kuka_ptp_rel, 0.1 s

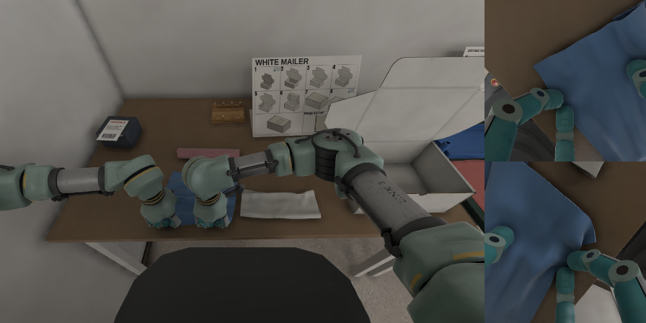R joints 72 1 -101 97 100 -98 -50, 374 86 15, 1 0 -100, -100 0 -1, 40, tips 0 -62 147, 10 6 146, -9 5 146. L joints 68 50 -96 123 -144 95 47, 375 223 15, 1 0 -100, 100 0 1, 46, tips 0 71 147, 10 -6 146, -9 -6 146. Torso joints 394. Base. Head 0 50. Camera 102 2 625, 64 0 -77, 0 -100 0

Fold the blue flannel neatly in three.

R: GRIP(44.9)
L: GRIP(46.4)
